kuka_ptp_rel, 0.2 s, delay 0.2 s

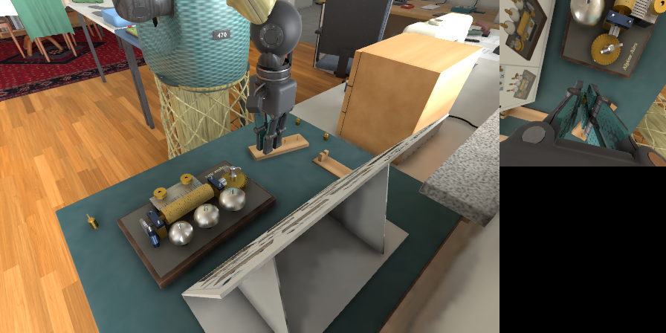R joints 140 12 25 115 -42 -38 123, 656 -91 120, -1 0 -100, -97 -25 1, 8. Torso joints 576. Base. Camera 1069 -358 470, -67 35 -65, 47 88 -1

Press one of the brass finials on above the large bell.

PTP_REL {A1 -0.10, A2 3.55, A3 -1.65, A4 -2.24, A5 -0.66, A6 -1.77, A7 -4.01}
GRIP(0.0)
